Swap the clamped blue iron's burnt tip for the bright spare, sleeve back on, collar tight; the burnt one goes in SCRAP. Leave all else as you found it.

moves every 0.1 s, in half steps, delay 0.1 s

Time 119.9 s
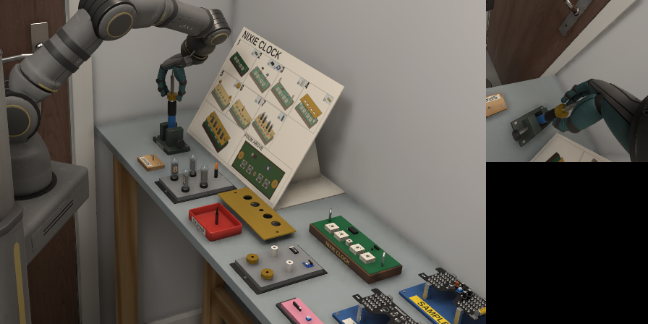C527 R468681681500600500417500556030t513519604i520561605m505561605e442611610

R500500500500392500500t500498500i500501500m500500501
R500500500500396500500t500499500i501500500
R500500500500410500500i501500500
R500500500498432499500i500499500m500499500
R500500500498460499500
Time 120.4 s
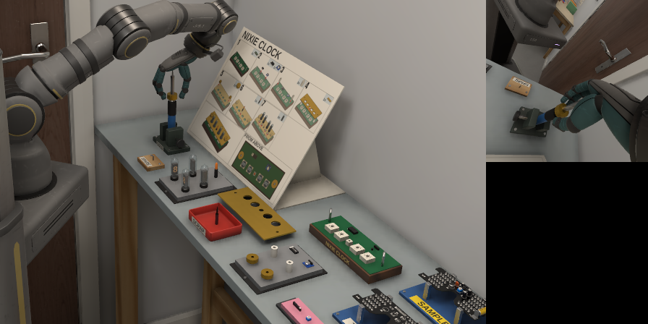C527 R468681681500600501400500491030t513518604i520561605m505561606e447625624

hold
hold
hold
Ri500499500m500498500
Rt500504500i500495500m500494500
R498498499
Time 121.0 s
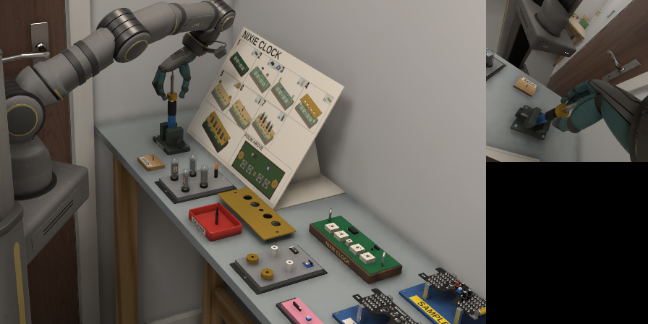C527 R468681681500600500404500474029t513518604i520559605m505559606e446628628

Rt500504500i500495500m500494500
Rt500504500i500495500m500499499
Rt500504500i500495500
Rt500501500i500495500
Rt500502499i500499499m500496499
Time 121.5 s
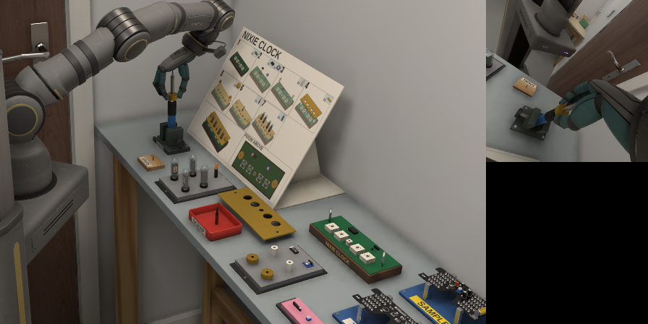C527 R468681681500600500404500474019t513523605i520553606m505555605e446628628

Rt500507498i499497499m500494499
Rt500509497i499496498
Rt500509498
Rm499494498
Ri499495499
R499500502500512500500
R499500502500532500500t500509498m500494498
R502500501500568500500
R502500501500602500500t501511497i499495498
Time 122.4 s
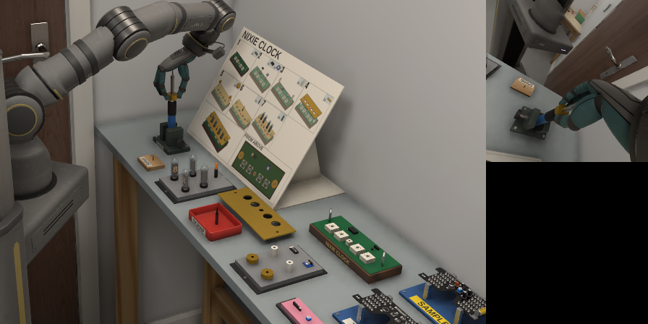C527 R468681681500600500401500483016t513524604i520552605m505553605e446627627

R502500501500626500500t501512497i499494498m500493498
R502500501500638500500m500493497
R502500501502642501500
R500500500502642501500t500512496
R500500500502642501500
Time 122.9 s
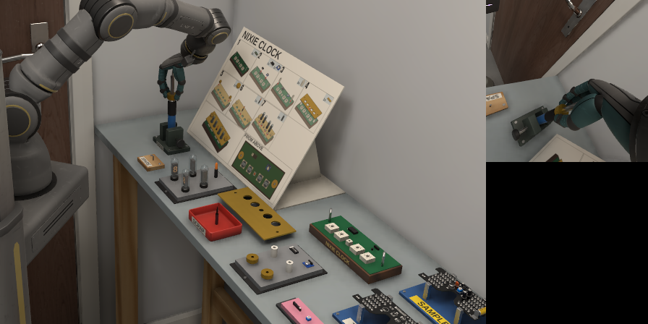C527 R467681681500600500426500567016t514524604i520552605m506553605e442611611

R502500501500642500500
R503500500500640500500
R503500500498638499500
R502500497500624500500
R501500498500604500500
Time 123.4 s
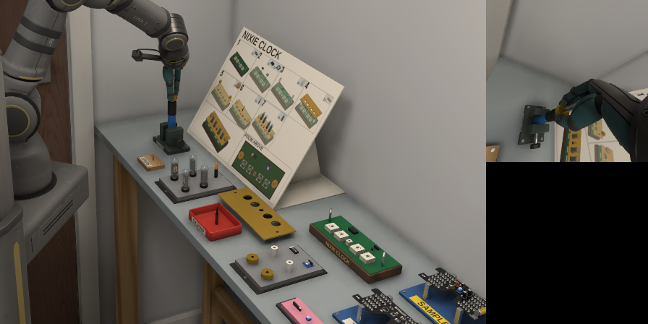C527 R467681681500600499518501598016t513524604i520552605m506554605e422597604

R501500498501586498500
R502500501500578500500m499491497
R500500500500576500500e457498528
R502500501498576499500
R501500498498578499500
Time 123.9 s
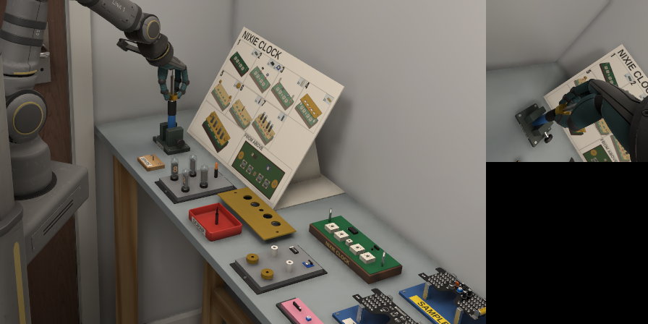C527 R467681681498600501572501569016t513525604i520553605m505554605e409594608

R503498500497588498500t502510498e472508544
R503498500497606498500
R503498500495624496500
R503498500495636496500
R501498498495630496500
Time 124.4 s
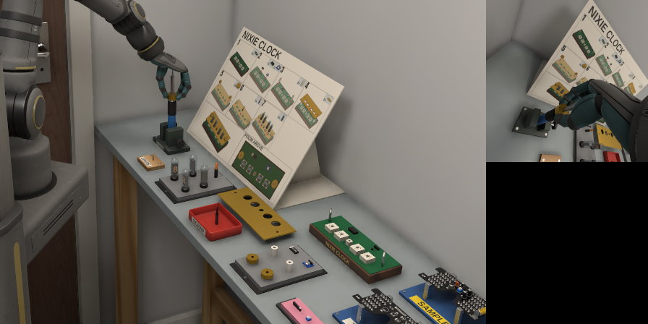C527 R468681681498600501600502504016t514524604i520552605m505553605e404596617

R500500500497608498500
R498500499498576499500t500512496
R498500499498542499500
hold
hold
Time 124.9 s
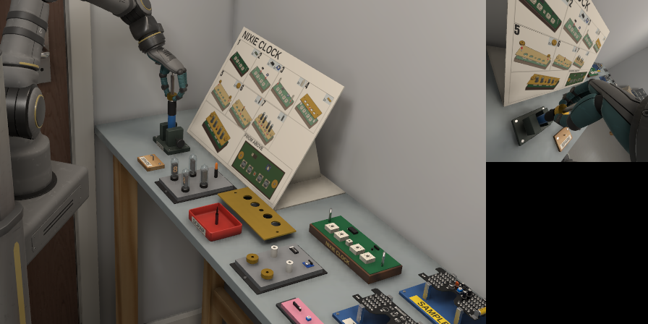C527 R468681681500600500583500444016t514524604i520552605m505553605e404604633

hold
R500498500500492500500t500510497i499495498m500494497
R500498500500480500500t500504499i500498499m500497499
R500498500500460500500t500499500i500501500m500501500
R500498500500436500500t500499500i500501500
R500498500500408500500t499498500i500502500m500502500
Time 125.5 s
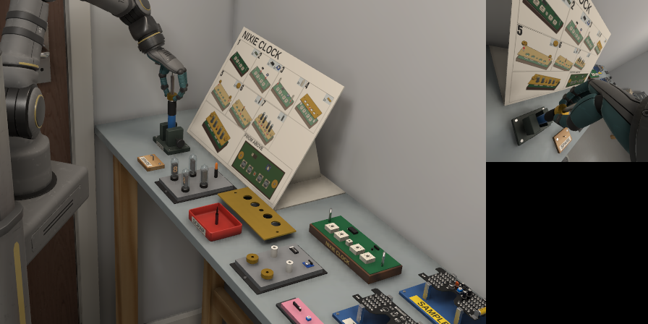C527 R468681681500600500587500450017t515523604i521553605m505553605e403603631

R500500500500386500500t499498500i500502500m500503500
R500500500500372500500t499496500i500505500m500506500
R498500499502368501500t499496500i500506500
R498500499502384501500t499498500i500504500
R500498500503402500500
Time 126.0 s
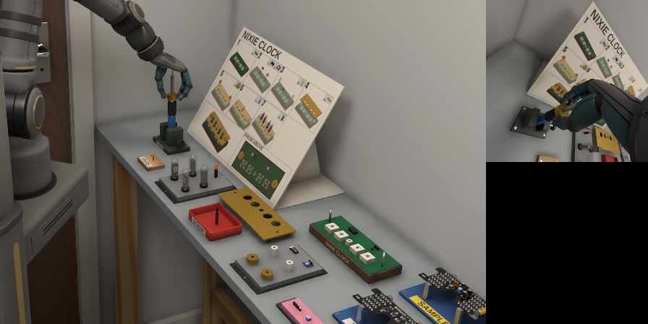C527 R467681681499600499596501526027t514519604i520558605m505559605e404595616

R502498501501418498500t499500500e530494462
R504498501501422498500
R506498499500424500500
R504498501500422500500
R500498503500420500500
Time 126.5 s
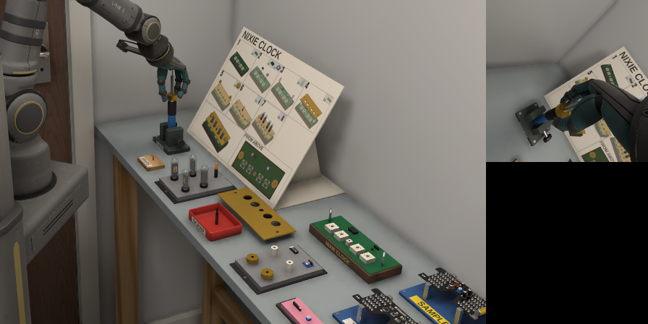C527 R467681680500600499562501579029t513518604i521560605m505560605e410594607

R500498503502404501500e565516486
R500498503502386501500
R503498502504370501500
R503498502504364501500
R503500500502362501500
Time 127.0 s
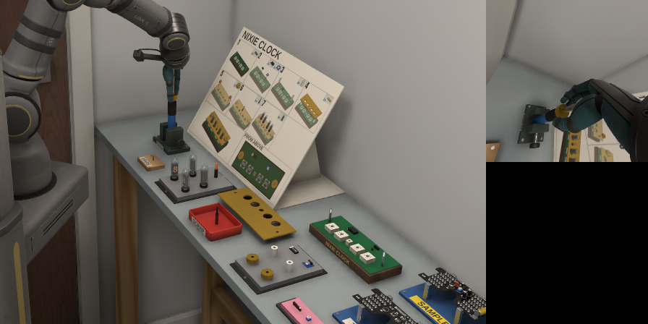C527 R467681681500600499495501600029t513518604i521560605m505560605e424598605

R501500498500364500500
R501502498500364500500
R501502498500364500500
R501502498500364500500
R501500498497368500500
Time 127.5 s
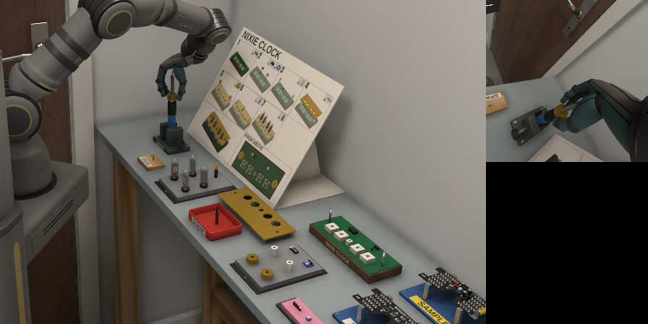C527 R468681681500600501414500550029t513518604i521560605m505560605e442613614

R500500500497388500500
R499498502497412500500
R498498499500446500500
R498498499
hold
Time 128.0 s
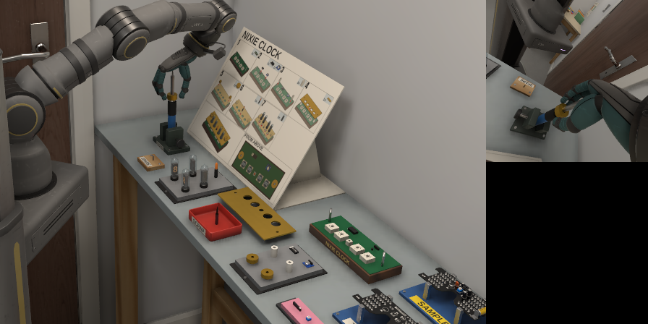C527 R468681681499600500403500477029t513518604i521560605m505560605e446627628

hold
hold
Rt500505500i499495500m500495500
hold
Ri500495500m500495500
Rt500504500i500495500m500494500
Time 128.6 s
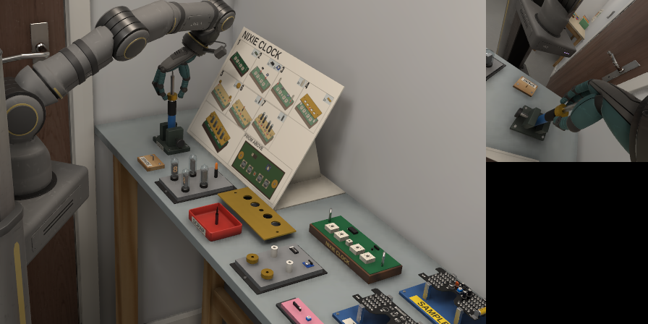C527 R468681681500600500404500473023t513521604i520557605m505557606e446628628

Rt500504500i500495500m500494500
Rt500499500i500495500m500499500
Rt500503499i500498499m500498498
Rt500509497i499497498m500496497
Rt501515496i499495498m500493497
Rt501513496
R499500502500508500500i499494499
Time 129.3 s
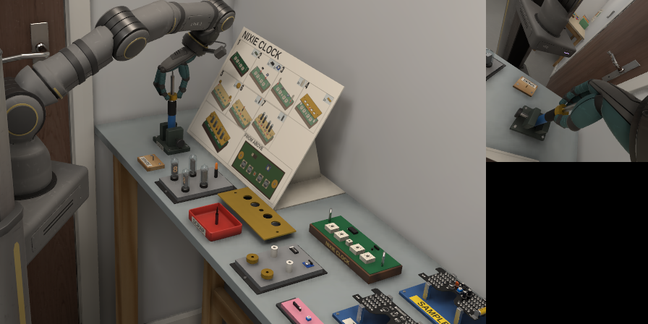C527 R468681681500600500404500473017t513524604i520553605m505554605e446628628

R499500502500526500500t500512497i499494498m499493497
R500500500498556499500
R500500500500592500500
R500500500500620500500
R500500503500636500500
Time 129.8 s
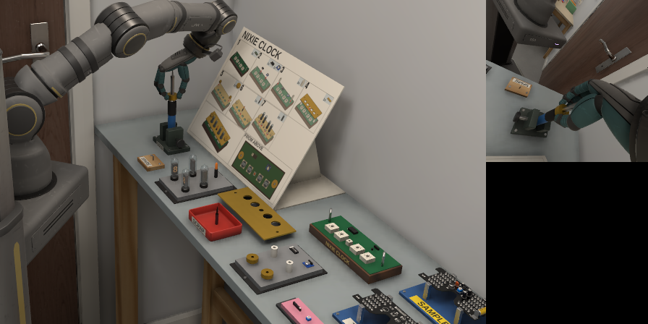C527 R468681681500600500400500499016t513524604i520552605m505553605e446623623

R500500503500640500500
R502500501500640500500
R502500501500640500500
R502500501500642500500
R502500501500640500500
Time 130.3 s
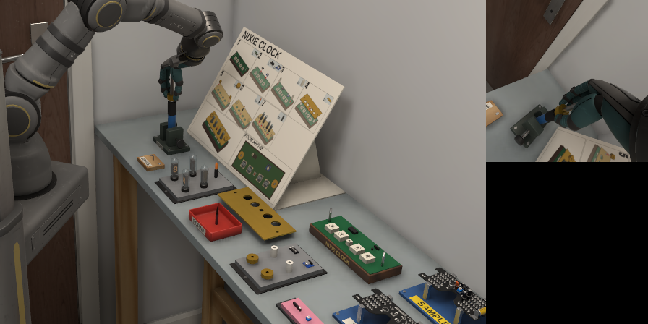C527 R467681681500600499445500583016t513524604i520552605m505553605e435605608

R503500500501636498500
R501502498501626498500
R501500498501608498500
R503500500501590498500
R503500500500578500500
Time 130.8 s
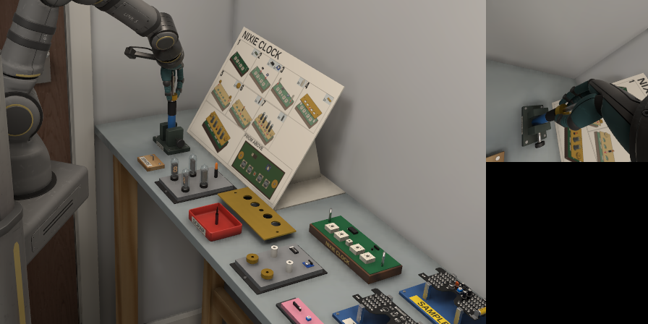C527 R467681681500600499536501593016t513525604i520552605m505554605e415595606

R502500501500574500500e455498527
R502500501500576500500
R502500501498578499500
R503500500498582499500
R503500500500596497500
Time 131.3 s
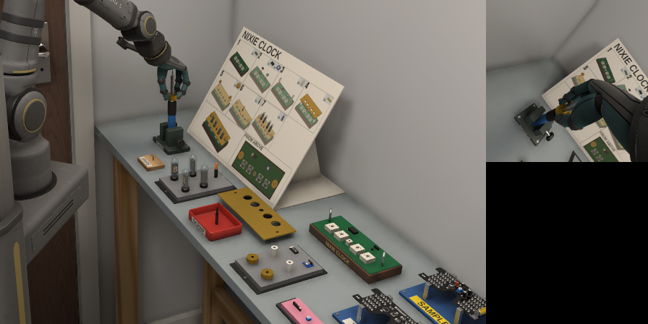C527 R467681681498600500579501561016t512525604i520553605m505554605e407594610

R504500498498616496500
R503500500498632496500
R503500500497638498500
R501500498498622499500
R501500498498594499500
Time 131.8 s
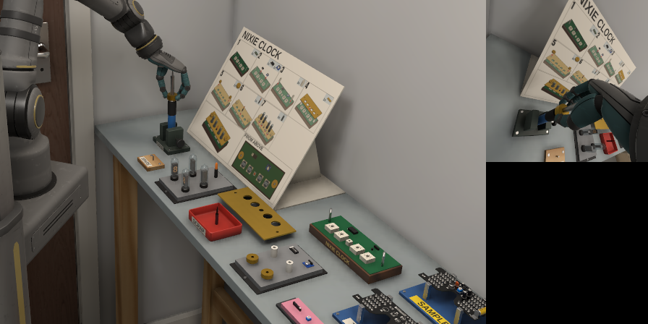C527 R468681681500600500599501484016t513525604i520552605m505554605e403599624

R498500499498558499500
hold
hold
hold
hold
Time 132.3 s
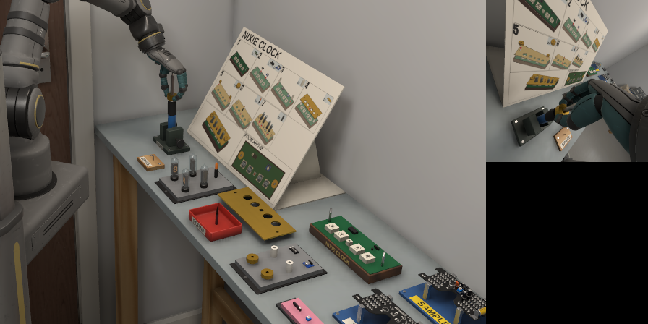C527 R468681681500600500582500443016t513525604i520552605m505554605e404605633

R501500498500492500500t501507498i499496499m500496499
R501500498500480500500t500501500i500499500m500499500
R501500498502460501500t500499500i500501500m500501500
R500500500500438500500t500499500i500502500m500502500
R500500500500410500500t499499500i500502500m500503500
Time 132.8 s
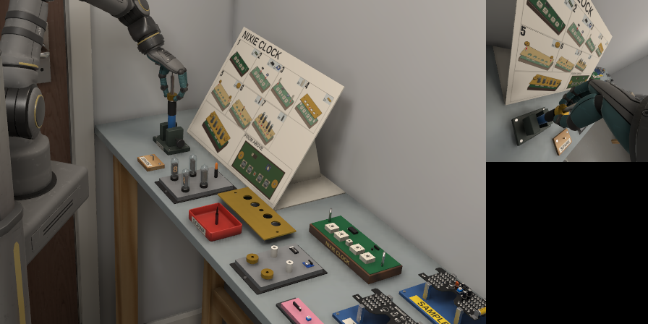C527 R468681681500600500589500454019t514522605i521553605m505554605e403603631

R500500500499386502500t499498500i500503500m500503500
R498498499499370502500t499496500i500505500m500504500
R498500499500368503500
R498500499502384501500t500498500m500503500
R500498500503402500500i500502500
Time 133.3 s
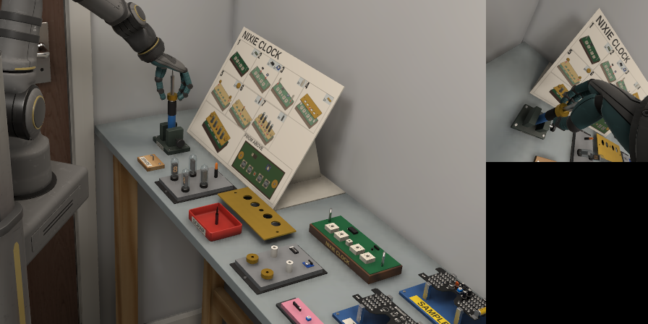C527 R467681681499600499594502535028t513519605i520559605m505559605e404595616

R504496501501416498500e528494461
R504498501501422498500
R504498501501424498500
R502498501502424501500
R502498501502420501500m501500500e550508482
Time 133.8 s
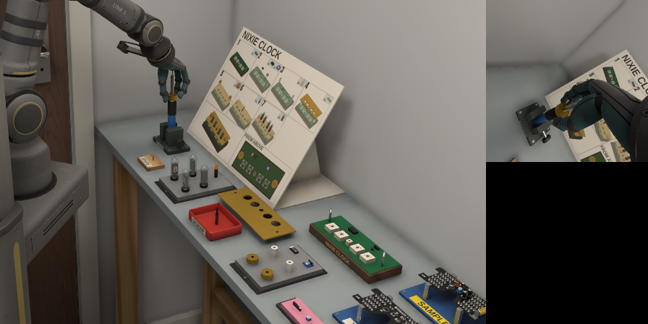C527 R467681680500600499557501582029t513518605i520560605m505560605e410594608

R500498503502404501500
R502498504502386501500
R502498504503370500500
R502498501503364500500
R503500500502362501500
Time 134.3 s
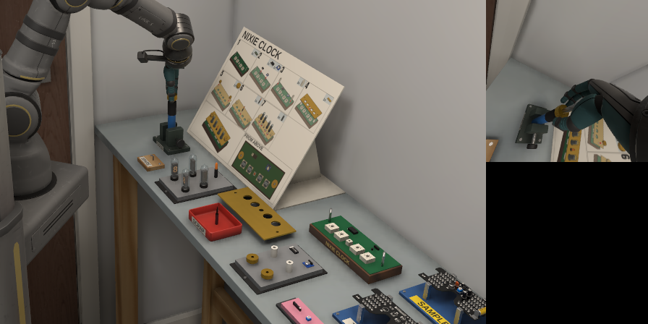C527 R467681681500600499485501599029t513518605i520560605m506560605e423598606

R501500498500364500500
R501502498499364502500
R501502498500364500500
R501502498499364502500
R501500498500368500500
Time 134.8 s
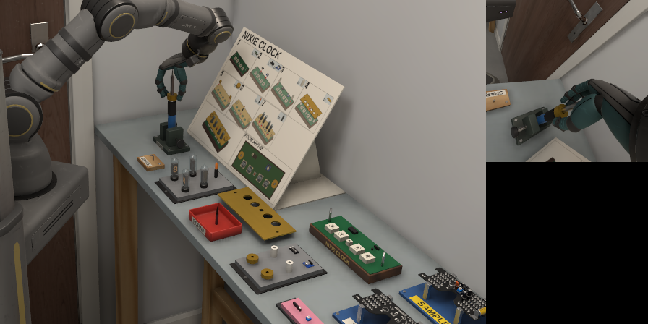C527 R468681681500600500409500541029t513518605i520560605m506560605e442613614

R500500500497388500500
R500498500498412499500
R500498500498446499500
hold
hold
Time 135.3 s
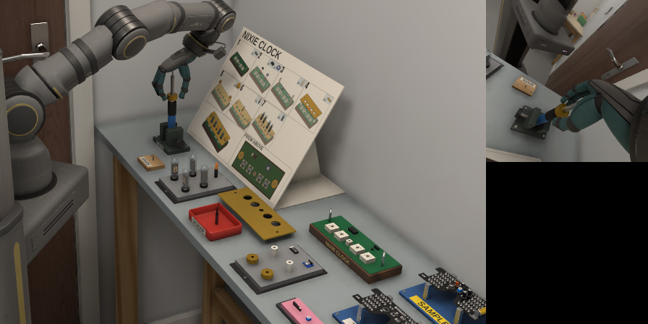C527 R468681681500600500403500475029t513518605i520560605m506560605e446627628

hold
hold
Rt500506500i500496500m500495500
hold
Ri500495500m500495500
Rt500505500i499495500m500495500
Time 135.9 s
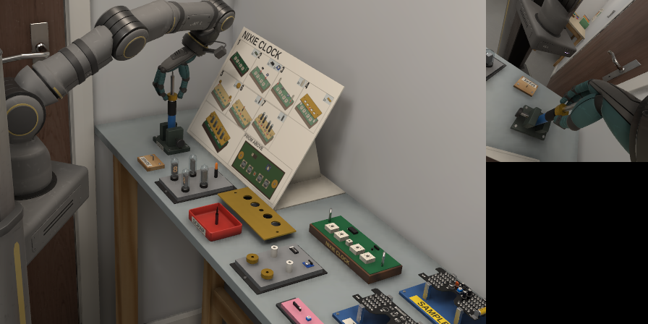C527 R468681681500600500404500473021t513523605i520557605m506556605e445628629

Rt499500500i500495500m500495500
Rt500499500i500495500m499500500
Rt500506499i500499500m499498499
R500500500t501512497i499498499m499496498
Rt501515496i499497499m500494498
Rt500511497m500495498
R499500502499508502500i499495499m500494498
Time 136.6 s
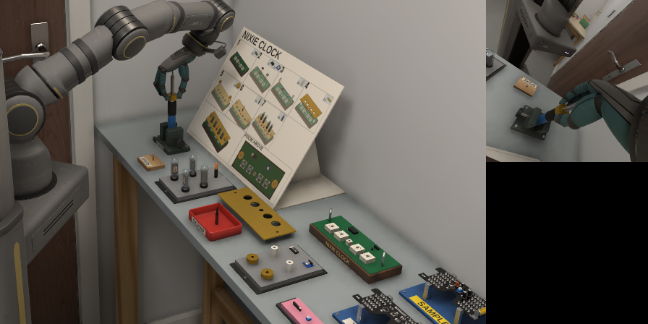C527 R468681681500600500404500474017t513525605i520554605m505554605e445627629

R497500500500526500500
R497500500500556500500t500511497i499495498
R500500500500592500500
R499500502500620500500
R499500502500636500500
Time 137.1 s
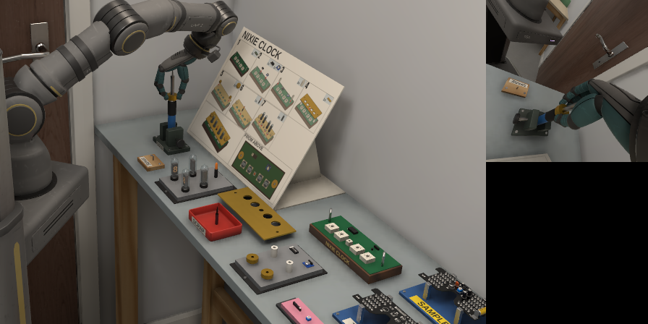C527 R468681681500600500400500508016t513524605i520553605m505554605e446623624

R499500502502640501500
R499500502502640501500
R500500500500640500500
R502500501500642500500t501514496
R502500501500640500500t501515496m500494498
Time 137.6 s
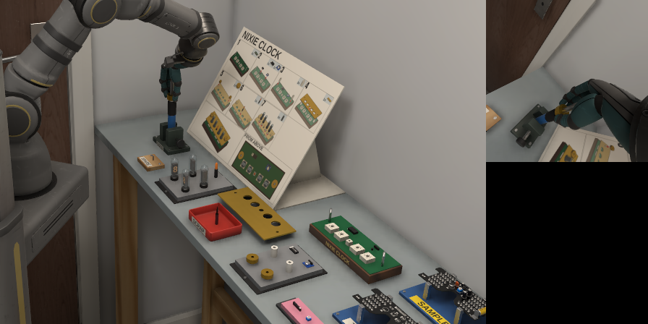C527 R467681681500600500454500589016t513524605i520552605m505554605e435605608

R503500500500636500500t501516495i499495499m500493497
R501502498498626499500
R503502500500608497500
R502500501501590498500t501514496i499494498
R502500501501578498500
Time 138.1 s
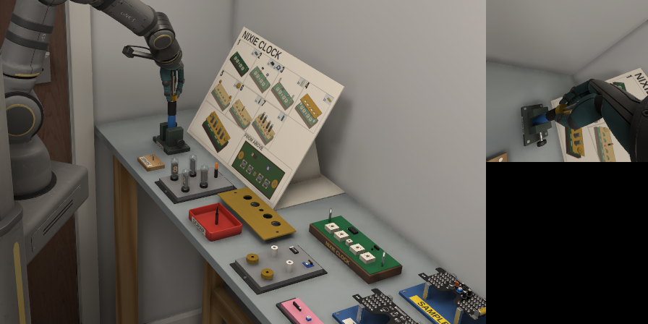C527 R467681681500600499542501591016t512526604i520553605m506555605e415595606

R502500501500576500500e455496524
R502500501500576500500
R502500501500578500500
R503500500501582498500
R503500500500598497500e473512550
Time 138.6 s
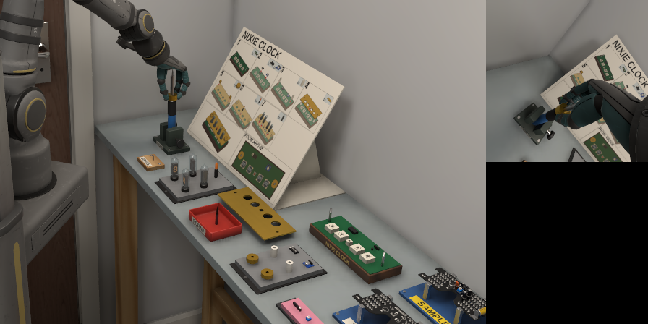C527 R467681681499600500583501556016t512526604i520553605m506555605e407594610

R503500500500618497500
R503498500498632499500
R504498498500638497500
R501500498498620499500
R501500498498594499500
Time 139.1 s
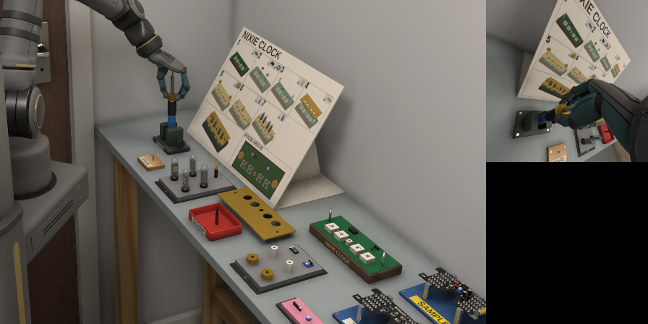C527 R468681681500600500597500474016t513525605i520553605m506554605e402599624

R500500497500558500500
R500500497500530500500t502515495
hold
hold
hold
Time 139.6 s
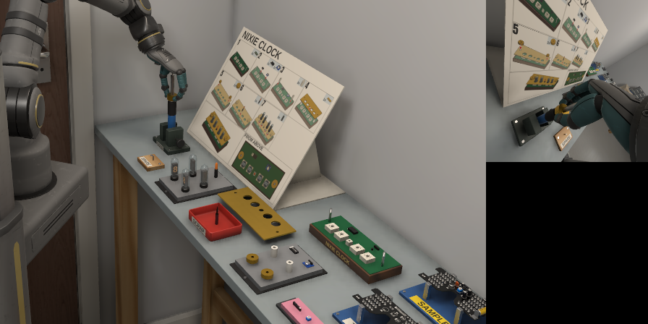C527 R468681681501600500582499443016t514525605i520553605m506554605e403605634

R501500498502492501500t500509497i499497499m500495498
R501500498502480501500t500502500i500499500m500499500
R501498498500460503500t500499500i500501500m500501500
R500500500499438502500t500499500i500502500m500502500
R500500500500408500500t499499500i500502500m500503500
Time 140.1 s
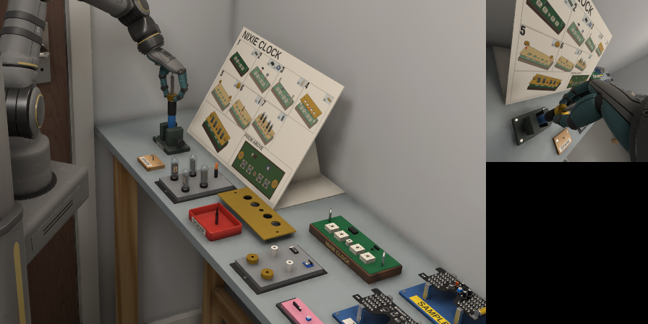C527 R468681681500600500589500454019t514523605i520554605m506555605e402603632

R500500500500386500500t499498500i500503500m500503500
R498500499502370501500t499495499i500505500m500505500
R498500499500368503500t499496499
R498500499502384501500
R502498501501404498500t499500500
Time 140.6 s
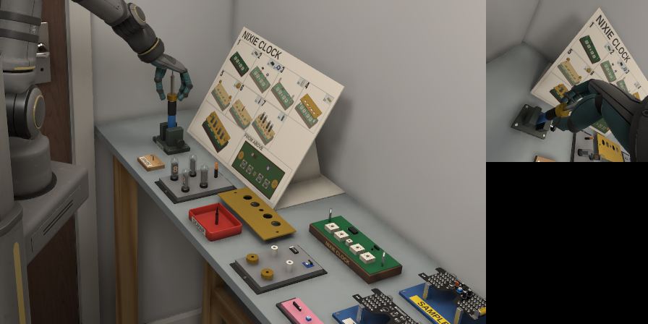C527 R467682681499600499594501535029t513518604i520559605m506560605e404595616

R502498501501420498500
R504498501501424498500e535498469
R503498500500426500500
R503498500500424500500
R502498501500422500500e550508479
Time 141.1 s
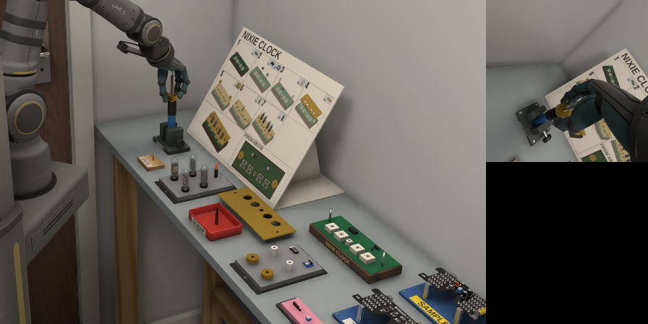C527 R467681680500600499559501581029t513519604i520560605m506561605e409594608

R502498504502408501500
R502498504502390501500
R502496504503372502500
R502498501503364502500
R503498500502362501500
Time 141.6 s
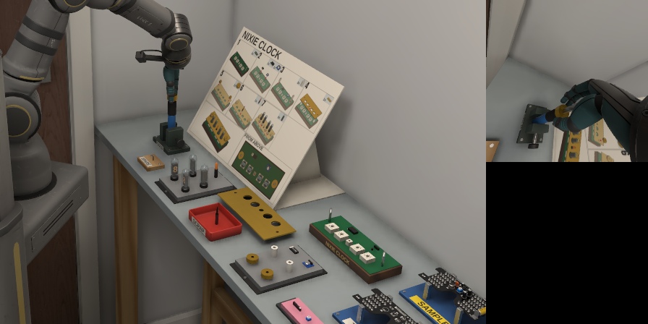C527 R467681681500600499489501599029t512519604i520560605m506561605e423598606

R501500498502364501500
R501502498500364500500
R501502498500364500500
R501502498500364500500
R501500498500366500500
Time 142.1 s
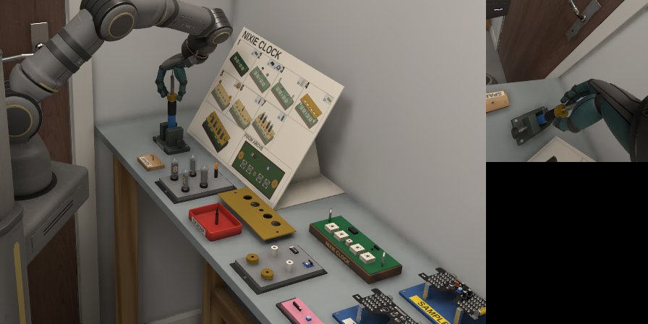C527 R468681681500600500411500545029t512519604i520560605m506561605e442612613

R500500500499384502500
R500500500497408500500
R497500500497440500500
hold
hold
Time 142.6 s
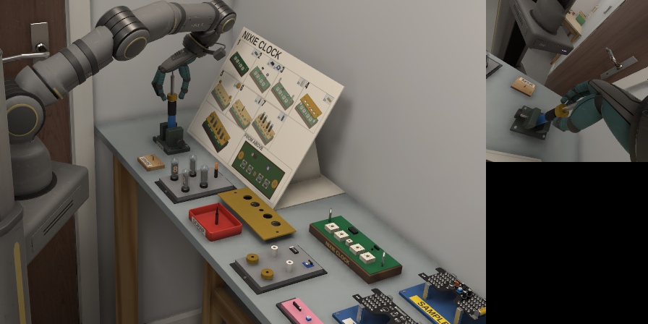C527 R468681681499600500403499476029t512519604i520560605m506561605e446627628

R500498500
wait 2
Rt500504500i500497500m499496500
R501500498501500498500t500505500i500496500m499495500
Rt500505500i500496500m500495500
R501498498500504500500t500504500i500496500m500495500
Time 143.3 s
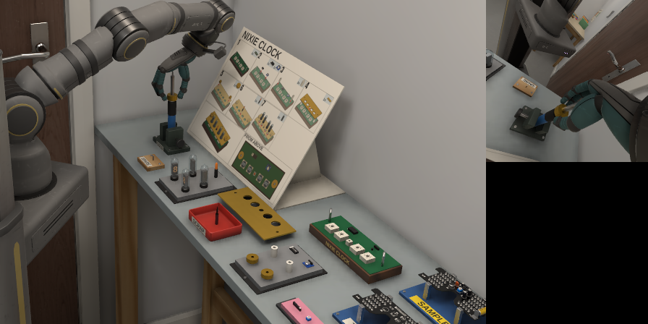C527 R468681681500600500404500474024t513521604i520558605m505558605e446628629

R500498500500520500500t500499500i500496500m500495500
R499500502500542500500i500496500m500495500
R500500500500578500500i500496500m500500499
R502500501500608500500t501503499i499500500m500498499
R502500501500630500500t501509498i499498499m500496498
